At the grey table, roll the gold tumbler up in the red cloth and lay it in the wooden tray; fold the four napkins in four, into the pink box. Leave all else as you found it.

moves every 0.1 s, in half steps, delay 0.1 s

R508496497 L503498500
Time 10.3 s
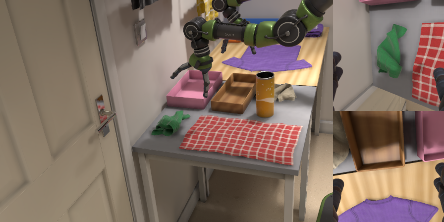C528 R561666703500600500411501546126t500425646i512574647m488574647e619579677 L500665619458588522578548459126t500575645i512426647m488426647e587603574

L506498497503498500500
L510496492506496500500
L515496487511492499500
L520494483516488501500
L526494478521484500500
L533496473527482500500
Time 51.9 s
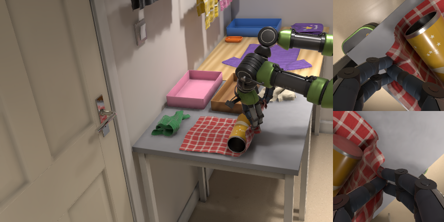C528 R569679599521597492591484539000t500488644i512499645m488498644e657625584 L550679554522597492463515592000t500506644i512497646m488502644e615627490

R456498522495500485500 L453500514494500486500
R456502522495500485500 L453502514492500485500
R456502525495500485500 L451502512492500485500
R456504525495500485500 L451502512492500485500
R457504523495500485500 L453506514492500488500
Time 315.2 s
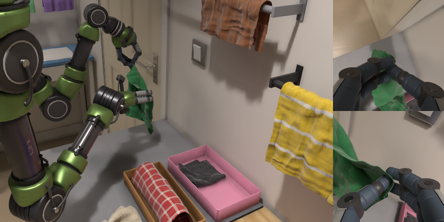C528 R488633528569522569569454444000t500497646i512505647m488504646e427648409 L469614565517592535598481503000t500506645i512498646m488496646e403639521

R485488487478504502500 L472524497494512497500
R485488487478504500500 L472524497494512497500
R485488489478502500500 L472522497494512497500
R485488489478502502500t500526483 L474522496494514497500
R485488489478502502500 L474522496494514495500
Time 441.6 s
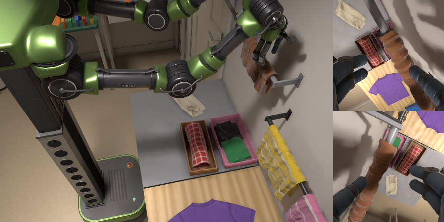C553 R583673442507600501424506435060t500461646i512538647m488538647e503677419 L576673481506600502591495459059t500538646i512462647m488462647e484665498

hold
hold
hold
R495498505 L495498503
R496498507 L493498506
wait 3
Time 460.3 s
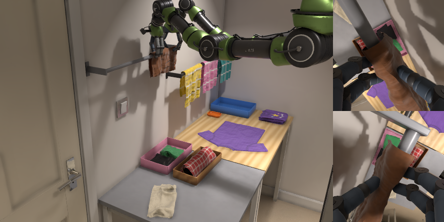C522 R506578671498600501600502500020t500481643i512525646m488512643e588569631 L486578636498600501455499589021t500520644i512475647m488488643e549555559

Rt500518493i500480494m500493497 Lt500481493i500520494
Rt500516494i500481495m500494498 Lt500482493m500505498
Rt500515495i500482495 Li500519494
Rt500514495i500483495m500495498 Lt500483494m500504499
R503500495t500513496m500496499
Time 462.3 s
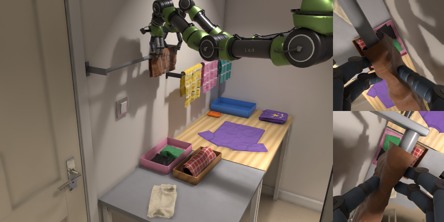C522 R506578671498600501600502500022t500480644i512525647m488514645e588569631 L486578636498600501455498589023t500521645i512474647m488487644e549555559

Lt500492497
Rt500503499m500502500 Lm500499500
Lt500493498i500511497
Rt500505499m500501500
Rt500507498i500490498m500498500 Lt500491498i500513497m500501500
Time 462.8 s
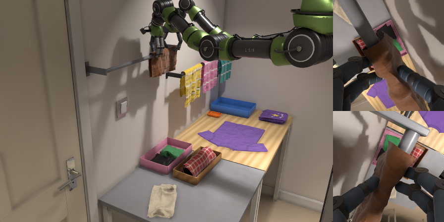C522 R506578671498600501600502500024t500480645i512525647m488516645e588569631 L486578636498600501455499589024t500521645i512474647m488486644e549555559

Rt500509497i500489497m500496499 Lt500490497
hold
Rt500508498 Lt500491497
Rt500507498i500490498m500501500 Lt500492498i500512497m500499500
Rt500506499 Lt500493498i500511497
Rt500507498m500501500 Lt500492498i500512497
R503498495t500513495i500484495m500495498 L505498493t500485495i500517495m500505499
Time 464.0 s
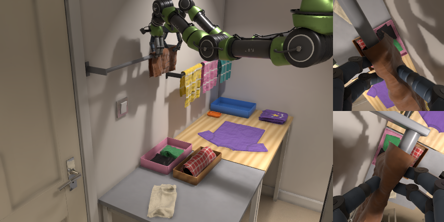C522 R506578671499600501600501499020t500481644i512525647m488512644e588569631 L486578636498600501455499589022t500520645i512474648m488488644e549555559

L506490492
hold
R506490495 L506490492502504501500
L506488492
Lt500480492m500508497
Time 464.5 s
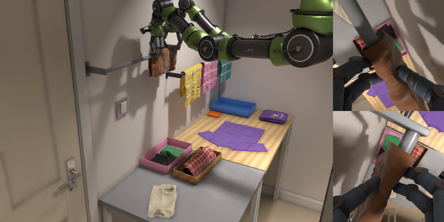C522 R506578671499600501600501500020t500481644i512525647m488512644e588569632 L486578636499600501455499589021t500520645i512474648m488488644e549555559

R506490495502496501500 L506488492
R505492493 L506494492i500523492
R505498493500496500500i500482495 L506506492498504499500t500488495i500518494m500501500
R503506495t500512496i500487497m500500501 L502510494t500495499i500512497m500498501
Rt500508498i500492498m500503502 Lt500503503i500506500m500497502
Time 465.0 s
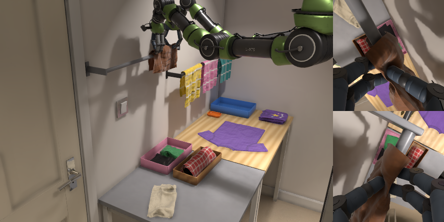C522 R507575670497600502600503501008t500486642i512517645m488505641e588567632 L487575635498600502455498590000t500505639i512485644m488494642e549554559

Rt500504500i500495499m500506503 L498506499t500507505i500502501m500495503
Rt500500501i500498500m500508503
R502510497 Lt500506503i500503500m500498501
Lt500505503i500504500
Rm500501501 Lm500501500
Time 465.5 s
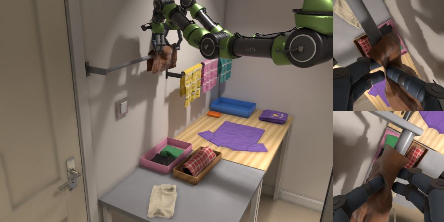C522 R507575670497600501600503501012t500485643i512516646m488512645e588567632 L487574635498600501456498590001t500506641i512486646m488489645e549553559

Rt500502500
Lt500504502i500504499
Lt500503502m500501500
Ri500498499
hold
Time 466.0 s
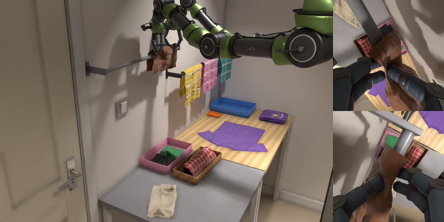C522 R507575670497600501600503502012t500485644i512516646m488513646e588567632 L487574635498600501456498590001t500506642i512486646m488489645e549553559

Lm500501500
Li500505499
R501510496
R501508496 L498510499
L498508499t500503502
hold
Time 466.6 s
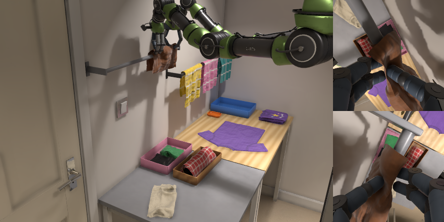C522 R507575670497600501600503502012t500485644i512516646m488513646e588567632 L487574635498600501456498590001t500506642i512486647m488490645e549553559

R501506496 L500508497
Lt500502501i500506498m500501500
R501504496 L500506497
hold
hold
R501502496 L500504497
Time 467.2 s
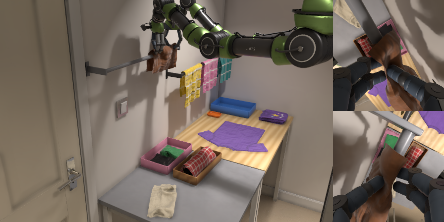C522 R507574670497600501600503502012t500485644i512516646m488513646e588567632 L487574636498600501456498590001t500507642i512485647m488491645e549553559

Rm500499500
L499502494
R502500497
Rt500502500i500497500 L499502494
L501502496
R501498496 L501500496
Rt500503499
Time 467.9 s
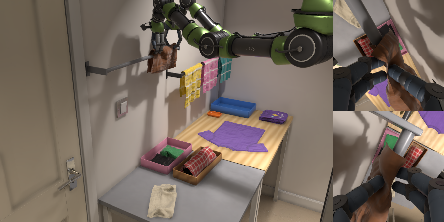C522 R507574670498600501600502502012t500485644i512516646m488512646e587567632 L487574635498600501456498590002t500508643i512487646m488491645e549552559

Ri500497499m500499499 Lt500499500i500505499m500501500
Rt500503499 Lt500498500i500504499m500502500
Rm500499500 Lt500497499i500504499m500503499
Lt500496499i500504499m500503499
Lt500495498i500505498m500504498
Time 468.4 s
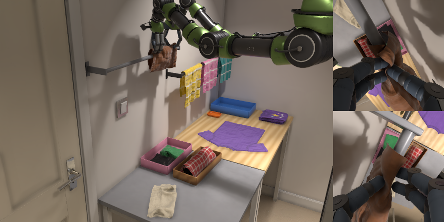C522 R507574670498600501600502502010t500486644i512516646m488511645e587566632 L487574635498600501456498590000t500507643i512492645m488492645e549552559

hold
Lt500494497i500505498m500505498
Lt500493497i500506498m500506498
Lt500492497
Lt500492496i500507497m500507497
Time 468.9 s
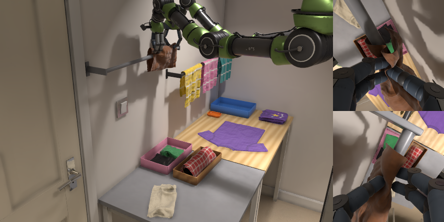C522 R507574670498600501600502502010t500486644i512516646m488511645e587566632 L487574635498600501456498590000t500506643i512493645m488493645e549553559

Lt500491496i500508497m500508497
Lt500490495i500509497
Lm500509496
Lt500488494i500510496m500510496
hold
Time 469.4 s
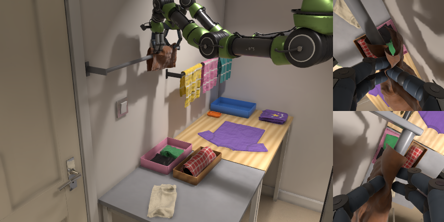C522 R507574670498600501600502502010t500486644i512516646m488511645e587566632 L487574635498600501456498590000t500506643i512493645m488493645e549553559

Lt500487493i500511495m500511495
Lt500486493
Lt500485492i500512494m500512494
Li500513494
Lt500484491m500513494
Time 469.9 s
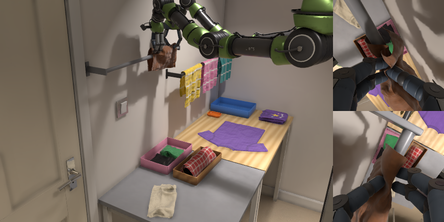C522 R507574670498600501600502502010t500486644i512516646m488511645e587566632 L487574635498600501456498590000t500506643i512494645m488494645e549553559

Lt500483491i500514494
Lt500482490i500514493m500514493
Li500515493m500515493
Lt500481489m500515492
Li500516492
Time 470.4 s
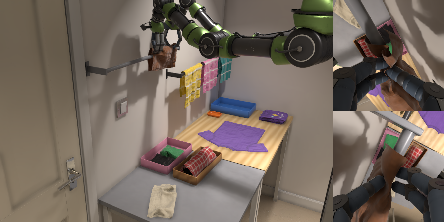C522 R507574670498600501600502502010t500486644i512516646m488511645e587566632 L487574635498600501456498590000t500506643i512494645m488494645e549553559

Lm500515492
R502498497
hold
hold
R502498497 L502498497
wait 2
R502498497
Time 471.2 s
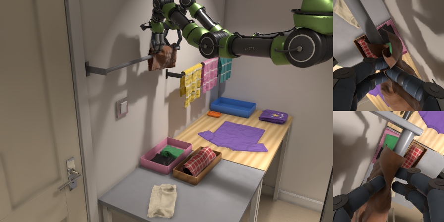C522 R507574670498600501600502502009t500487644i512515646m488511645e587566632 L487574636498600501456498590000t500506643i512494645m488494645e549552559

hold
R502496497 L502498494
Ri500497500
Rm500499500
Rt500502500i500498500 L503498495
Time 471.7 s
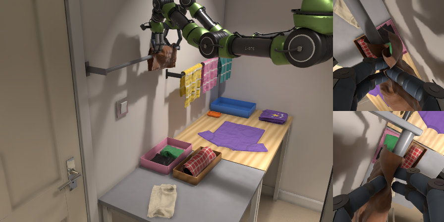C522 R507574670498600501600502502007t500488643i512513645m488511645e587566632 L487574636498600501457498590000t500506643i512494645m488494645e549552559

Rt500503499i500497499m500498499
R501496496t500504499i500496499m500497499 L503498495
Rt500504499i500495499m500496499
Rt500504499i500496499m500496499
Rt500504499i500496499m500496499 L503496495
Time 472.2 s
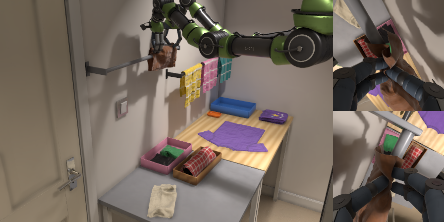C522 R507573670498600501600502502000t500492642i512510645m488508645e587566632 L487573636498600501457498590000t500506643i512494645m488494645e549552559

Rt500505498i500496498m500495498
Rt500506498i500495498 L503496495
hold
hold
R502496497
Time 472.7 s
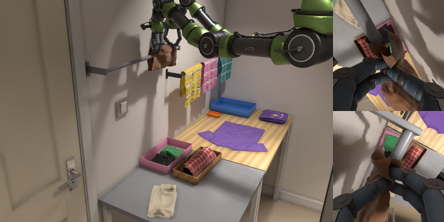C522 R507573670498600501600502502000t500494642i512508644m488507645e587566632 L487573636498600501456498590000t500506643i512494645m488494645e549552559

Rm500494499
hold
Ri500495499m500494498
Rt500506498
hold
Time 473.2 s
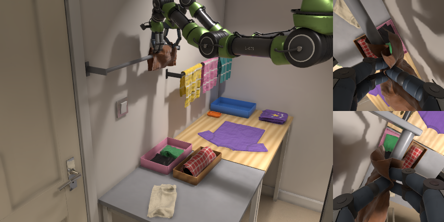C522 R507573670498600501600502502000t500494643i512507644m488507645e587566632 L487573636498600501456498590000t500506643i512494645m488494645e549552559

Rt500507497i500495498m500494497
Ri500494498
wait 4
R502490497 L503490495
R503482495500502500500 L503480495
R503470495 L505468496
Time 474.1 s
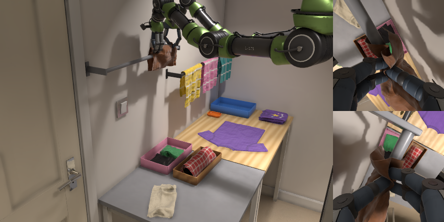C522 R507573670498600501600502502000t500494643i512507645m488507645e587566632 L487573636498600501457498590000t500506643i512494645m488494645e549552559

R505460493 L506462495
R507450493 L509452491500500503500
R511446491502500501500 L512446489
R515444489502500504500 L516444487502500504500
R520446485504500505500 L522444483504500505500
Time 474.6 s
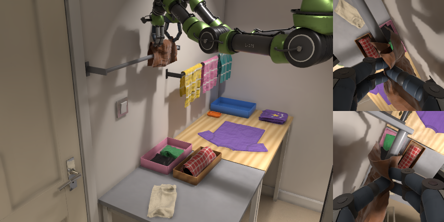C522 R507564670498600501600502501000t500494643i512507645m488507645e586560633 L488565635497600501456498590000t500505643i512494645m488494645e549547560

R531450477504500508500 L531452477504500508500
R541456470506500509500 L541458470506500509500
R550466460506500512500 L550468460506500512500
R557478454506500512500t500508496i500494497m500492497 L558476453506500512500
R557490450506500512500t500511495i500492496m500490496 L557490450506500512500
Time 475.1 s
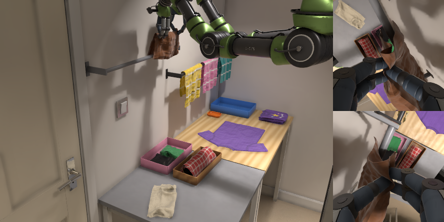C522 R514554666491600505600509501000t500494643i512507645m488507645e587564632 L494554631491599505457492590000t500505643i512494645m488494645e551554560

R556504449506500509500t500513493i500490495m500488495 L556504449506500509500
R553516449505500506500t500515492i500488495m500486494 L551518448504500508500
R549524449505500506500t500518490i500486493m500485492 L550526447504500508500
R546530449505500506500t500520488i500484492m500483491 L547532447503500507500
R543534450503500507500t500518490i500486493m500485492 L544534448503500507500
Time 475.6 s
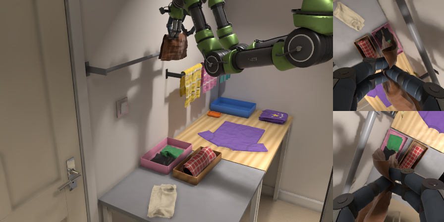C522 R526555655484598510599516502000t500494643i512506645m488506646e590578628 L506555621483598510458484589000t500505643i512494645m488494645e555572558

R540536450502500504500t500512494i500491496m500489495 L539536452
R537538455502500504500t500507497i500495498m500493497 L535538454502500504500
R533540457 L531542456
R530544458502498504500 L530546458502500504500
R527550458t500507497 L526550460
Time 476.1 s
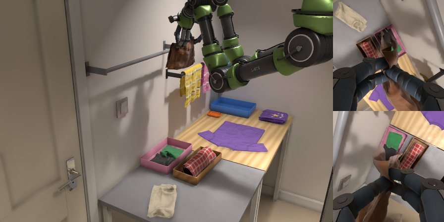C522 R534564646479597512598521502000t500494643i512506645m488507646e595591622 L514564611479597512459480589000t500505643i512494645m488494645e560587554

R524554458503498502500 L526554460502502504500
R523558460503498502500 L523556460
R523558460503496502500 L523558460500502503500
R523560460 L522560459500502503500
R522562462502496501500 L520564461
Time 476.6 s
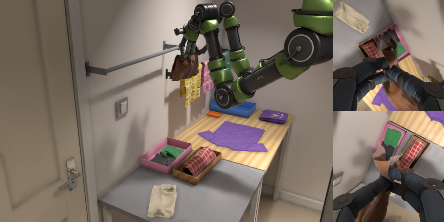C522 R539576637477596514597523504000t500494643i512506645m488507646e602604615 L519576602477596514460478589000t500505643i512494645m488494645e566601546

R522564462502496501500 L520564461500502503500
R519564462502496501500 L519564462
R521564463502496501500 L519564462
R521564463502496501500 L521564463
R522562462 L521562463499502502500
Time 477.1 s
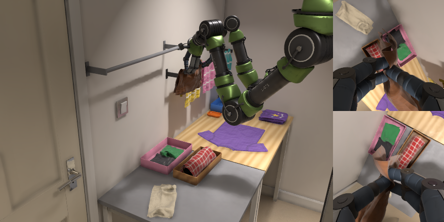C522 R544590629475596514597524508000t500494643i512506645m488507646e613616606 L524590594475596514462477589000t500505643i512494645m488494645e573614535

R522560462500496500500 L523560465
R523560465 L521560463
R523560465501496498500 L523560465
R523560465 L523560465
R523558465 L523560465
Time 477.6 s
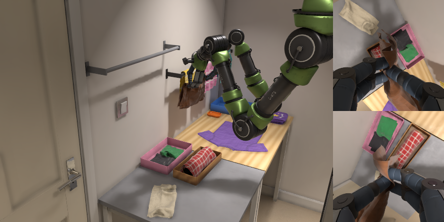C522 R548604622475596514597524510000t500494643i512506645m488507646e626626599 L528604587474596514463477590000t500505643i512494645m488494645e582624523

R521558466502498501500 L521560463500502500500
R521560466 L520560465
R521560466500496500500 L520560465
R521560466 L521560466
R520562468 L521560466
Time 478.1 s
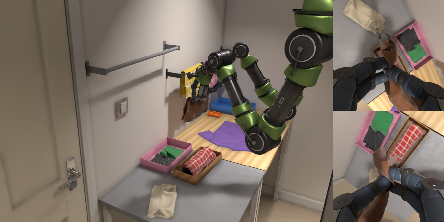C522 R553618614475596515596524512000t500494643i512506645m488507646e640632592 L532618579475596514463477590000t500505643i512494645m488494645e592631510

R520560468500498500500 L520560468
R518554471 L518554471
R516546474502498501500 L516548474
R512536479 L512536479
R510526485 L509526487
